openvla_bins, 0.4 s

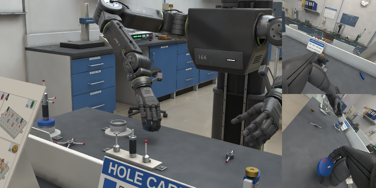R 33 95 1132, 0 97 24, 36 23 -91, 49, tips 13 10 105, 18 71 105, 3 71 105, -10 65 102, -23 67 92. L 240 81 875, -85 52 10, -3 -24 97, 81, tips 13 10 103, 18 -89 104, 3 -90 105, -11 -90 102, -24 -88 86. Base. Camera 416, 1 -97 -24

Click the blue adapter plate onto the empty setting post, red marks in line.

104 120 140 128 76 115 108 128 128 128 128 128 128 128 128 128 128 128 128 128 128 128 128 128 128 128 128 128 255 128 128 128 128 128 128 128 128 128 128 128 128 128 128 128 128 128 128
